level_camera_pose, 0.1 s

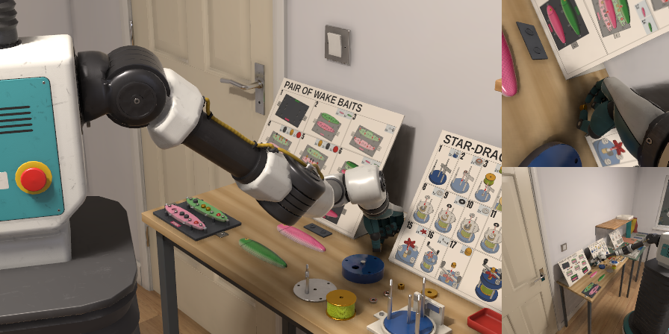R 272 833 1559, 16 98 -6, 34 0 94, 7, tips 18 31 106, 18 63 108, 6 43 74, -10 40 66, -22 39 60. Base. Camera 837, -1 38 93, 100 2 0
R568708640516598494534500594007t500500500i500500500m500500500r500500500l500500500 B500500500

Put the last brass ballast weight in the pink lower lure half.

hold
